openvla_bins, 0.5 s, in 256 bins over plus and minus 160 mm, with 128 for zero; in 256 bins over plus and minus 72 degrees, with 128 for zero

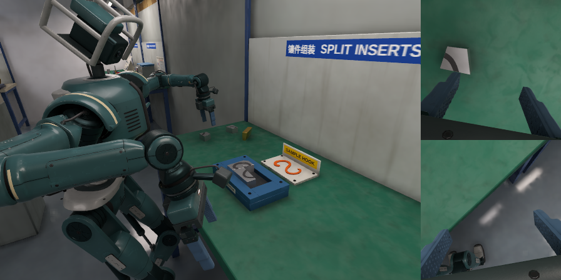R -3 194 475, 38 86 34, -6 40 -92, 108. L -8 -96 1213, 18 88 43, 53 29 -80, 78. Base. Camera 514, -5 -92 -39

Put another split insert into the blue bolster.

128 128 128 128 128 128 250 113 154 181 123 119 137 189 128 128 128
